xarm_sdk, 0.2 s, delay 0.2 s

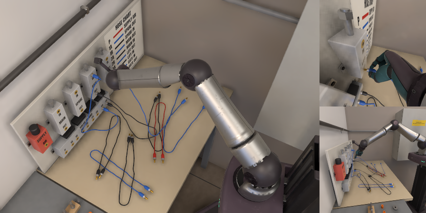R 693 -363 196, 47 -16 -87, -31 -95 0, 0, tips 13 36 124, 17 58 126, 6 45 62, -10 43 56, -22 42 51. Base. Camera 245 507 1280, 16 -57 -80, -96 -27 0
arm.set_servo_cartesian([693.4, -363.2, 195.9, 179.7, -30.1, -17.9])
arm.set_gripper_position(2)
arm.move_thumb(13.3, 36.3, 123.9)
arm.move_index(16.9, 58.5, 125.6)
arm.move_middle(6.1, 44.6, 62.4)
arm.move_ring(-10.2, 43.1, 55.9)
arm.move_little(-22.0, 41.8, 50.6)
base.move(0.0, 0.0, 0.0)

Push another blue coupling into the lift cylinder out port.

arm.set_servo_cartesian([701.7, -361.2, 195.9, 180.0, -30.4, -21.2])
arm.set_gripper_position(0)
arm.move_thumb(19.8, 54.1, 117.2)
arm.move_index(19.5, 40.2, 118.4)
arm.move_middle(6.1, 44.7, 62.4)
arm.move_ring(-10.7, 42.7, 55.5)
arm.move_little(-21.4, 40.9, 51.2)
base.move(0.1, 0.0, 0.0)
